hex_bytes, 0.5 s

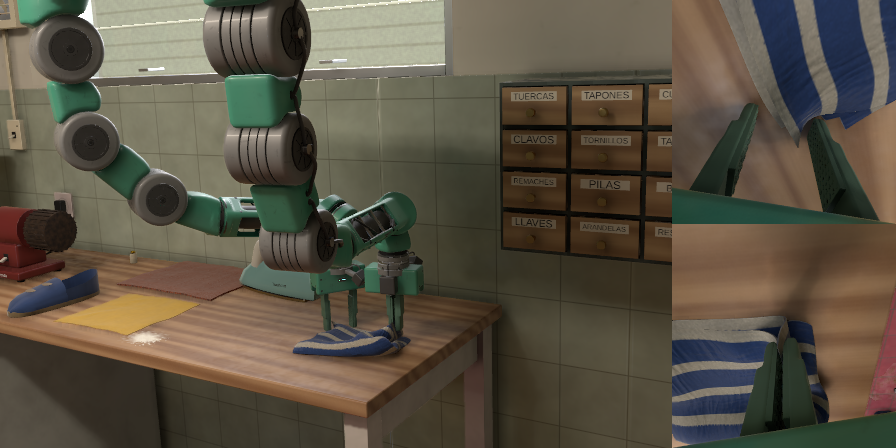R 96 560 1586, 0 100 0, 92 0 -38, 3. L -19 577 1680, 0 100 0, -93 0 -37, 48. Base. Camera 579, -1 20 98, 100 5 0

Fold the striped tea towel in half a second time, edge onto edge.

800800800800800800FFF84880283380F804802EA7800800800
